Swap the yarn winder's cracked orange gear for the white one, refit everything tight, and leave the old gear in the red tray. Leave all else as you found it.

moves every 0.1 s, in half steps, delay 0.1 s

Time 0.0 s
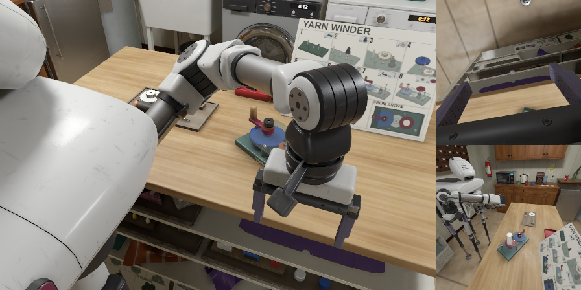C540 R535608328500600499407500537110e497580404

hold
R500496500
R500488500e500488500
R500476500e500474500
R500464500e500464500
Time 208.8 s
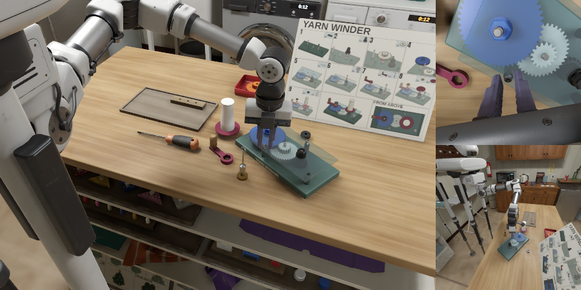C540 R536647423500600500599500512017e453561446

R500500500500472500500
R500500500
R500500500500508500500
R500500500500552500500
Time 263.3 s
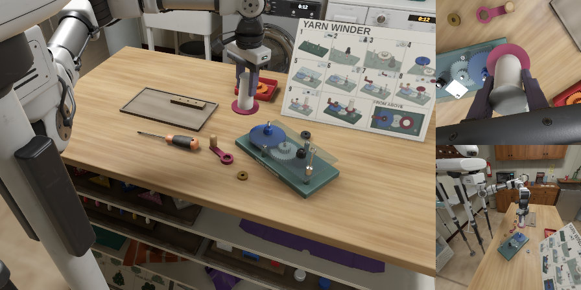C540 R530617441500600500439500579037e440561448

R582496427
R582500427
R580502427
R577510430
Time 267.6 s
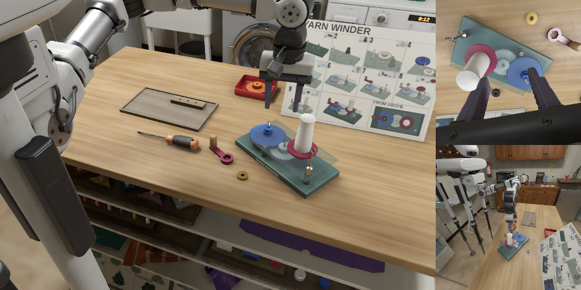C540 R537615419500600501400500506054e448553444

R418534518500402500500
R424546516500402500500e427514513
R431556514500402500500e435528513
R443568513500404500500
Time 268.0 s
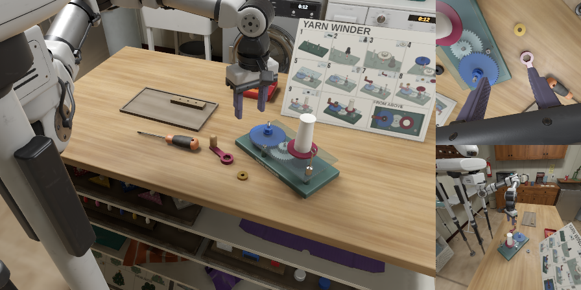C540 R521623423500600501421501438054e433554447

R455574510500404500500
R467580507500404500500
R479580506500408500500
R488568503500426500500
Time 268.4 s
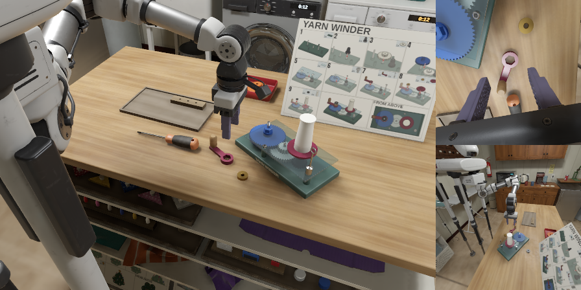C540 R511641425500600500489500401054e428558448

R494548500500448500500
R498524501500472500500
R500508500500490500500
hold
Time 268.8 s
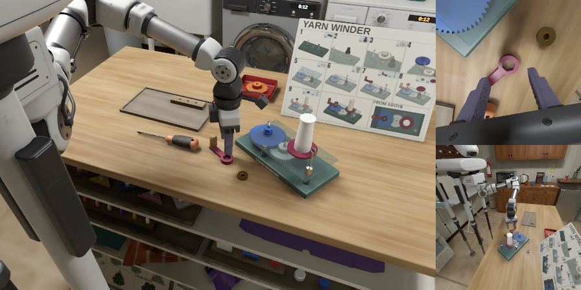C540 R511648425499600500514500401054e429560448

hold
R500500500500520500500
R500500500500542500500
R500500500499566498500
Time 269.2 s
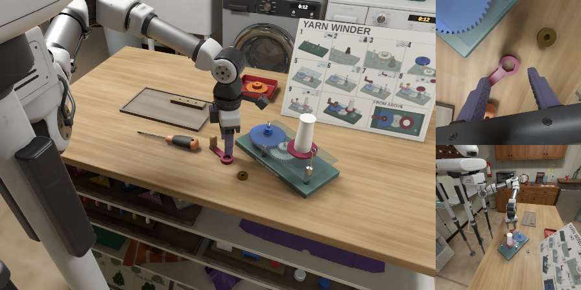C540 R511648425499600500504500400054e429561448

R500500500499584498500
R500500500500592500500
R502500499500592500500
R502500499500576500500
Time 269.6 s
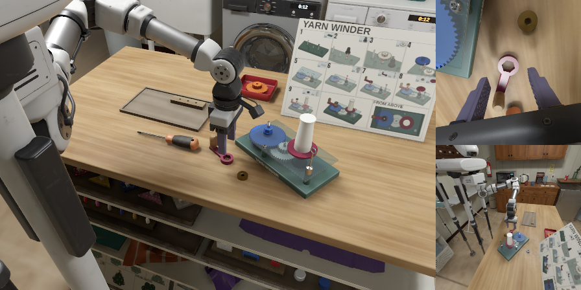C540 R511648425500600500446501416054e428562449

R500500500500554500500
R500500500500530500500
hold
hold
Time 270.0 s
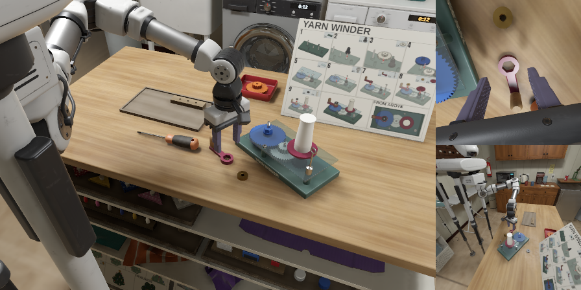C540 R511648425501600500421501439054e428563449

hold
R500516500500498500497
R500532500
R500544500498498501500
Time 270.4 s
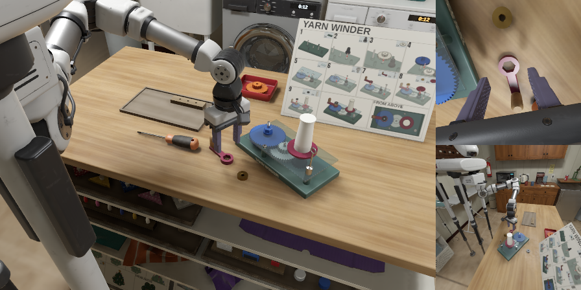C540 R511651425501600500421501439054e428565449

R498546501
R498542501
R500534500
R502518499
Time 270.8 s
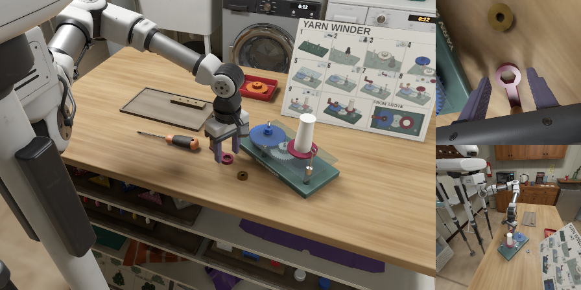C540 R511659425500600499421500438051e430570450

hold
R500500500
R498500501500500500474
hold
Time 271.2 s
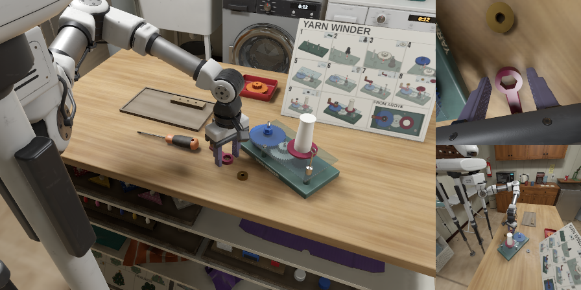C540 R511661425500600500421500438051e430570450

R500500500
hold
hold
hold
hold
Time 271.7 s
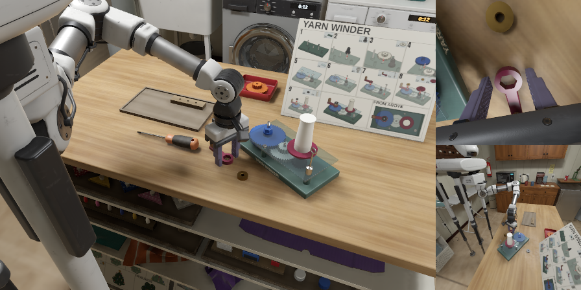C540 R511661425500600500422500438036e430570450

hold
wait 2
R500492500
R500482500
R502460501
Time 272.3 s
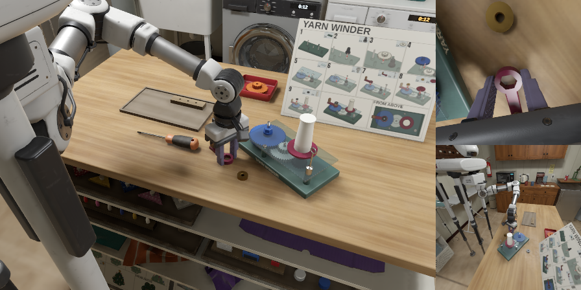C540 R511660425500600500421500438035e429569450

R507440504
R521422511
R538414519
R559422528
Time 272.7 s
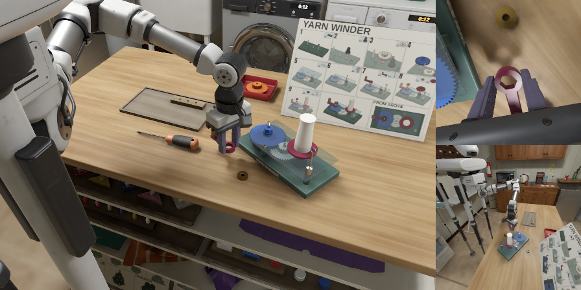C540 R514646427501600500422500438035e430562449

R578442535
R588464543
R588482543
R571500535
